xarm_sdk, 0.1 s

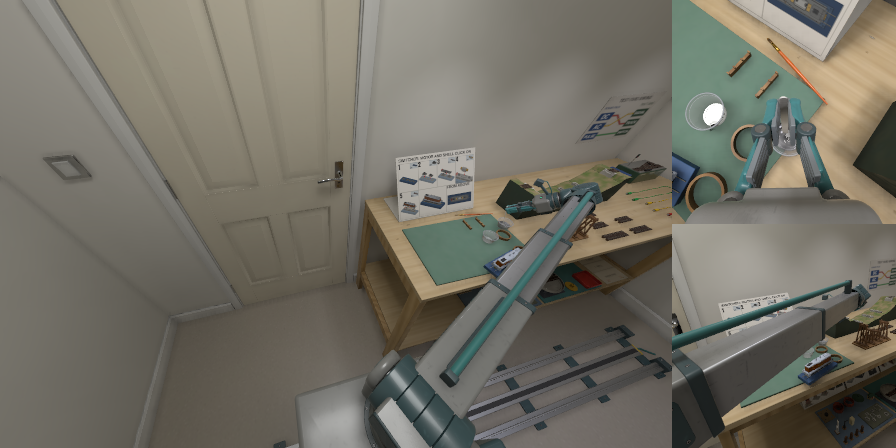R 576 -784 113, 57 47 -67, 64 -77 0, 8. Base. Camera 34 150 756, 69 -18 -70, -25 -97 0
arm.set_servo_cartesian([576.0, -783.8, 112.8, 179.7, -47.7, 40.2])
arm.set_gripper_position(74)
base.move(0.0, 0.0, 0.0)

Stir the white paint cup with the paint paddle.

arm.set_servo_cartesian([567.0, -795.0, 112.8, 179.8, -47.7, 40.2])
arm.set_gripper_position(2)
